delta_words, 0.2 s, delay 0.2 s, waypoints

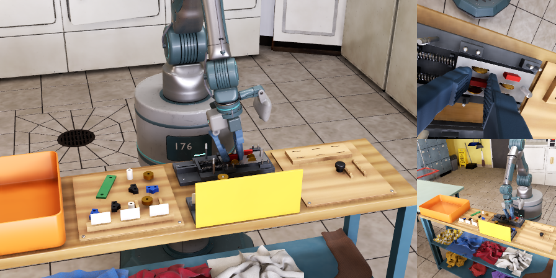R 79 879 1501, 17 98 4, 95 -18 24, 23. Base. Camera 1725, 0 48 87, 100 0 0

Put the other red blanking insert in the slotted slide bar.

R right 0 open 10 B500501500
